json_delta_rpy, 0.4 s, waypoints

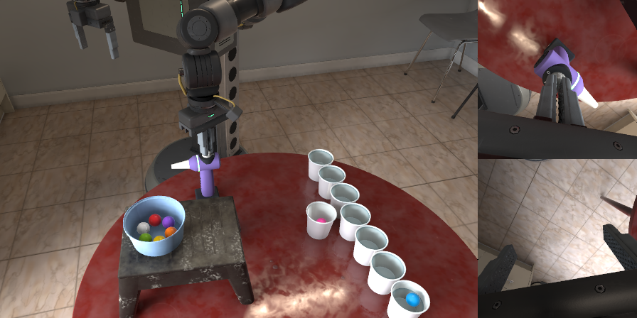R 455 41 298, 0 0 -100, 0 100 0, 110. L 521 437 161, 0 0 -100, 96 -28 0, 5. Camera 1097 883 734, -65 -40 -64, -52 85 0

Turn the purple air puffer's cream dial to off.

{"right": {"position": {"x": 0.1, "y": 0.2, "z": -0.2}}, "left": {"position": {"x": -0.4, "y": -0.4, "z": -12.1}, "rotation": {"roll": 0.3, "pitch": 0.4, "yaw": -7.0}, "grip": 0.00}}
